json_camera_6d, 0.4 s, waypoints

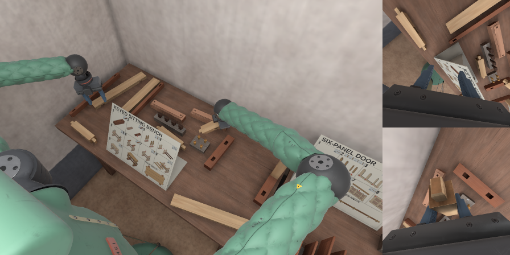R 151 -27 1211, 6 24 97, 22 94 -25, 40. L -451 -130 1155, 11 61 79, 98 -21 2, 60. Base. Camera 1193, -1 -55 -83
{"right": {"position": [0.151, -0.027, 1.211], "rotation": [0.974, -0.228, -0.005, 0.220, 0.944, -0.246], "gripper": 0.040}, "left": {"position": [-0.451, -0.130, 1.155], "rotation": [-0.181, -0.765, 0.619, 0.977, -0.212, 0.023], "gripper": 0.060}, "base": [0.000, 0.000, 0.000]}

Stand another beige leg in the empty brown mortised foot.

{"right": {"position": [0.168, -0.017, 1.202], "rotation": [0.865, -0.486, -0.125, 0.447, 0.860, -0.248], "gripper": 0.030}, "left": {"position": [-0.536, -0.111, 1.206], "rotation": [-0.409, -0.662, 0.629, 0.902, -0.397, 0.169], "gripper": 0.060}, "base": [0.000, 0.000, 0.000]}
